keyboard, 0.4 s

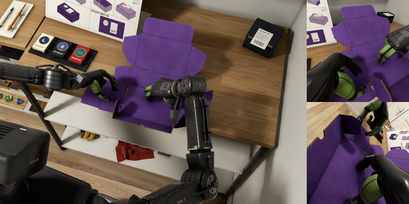R 36 1051 594, 4 99 11, -90 -1 43, 81, tips 15 -2 124, 24 94 125, 7 93 125, -10 41 65, -21 39 59. L -144 1011 608, 54 80 -26, -43 0 -90, 30, tips 15 -24 124, 23 -69 125, 6 -69 126, -10 -40 66, -22 -39 60. Base. Camera 1068, 1 87 49, 100 -1 0

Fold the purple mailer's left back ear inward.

R> x3 L> a44 f14 w58 z5 thumb 0 3 0 index 0 -3 0 middle 0 -3 0
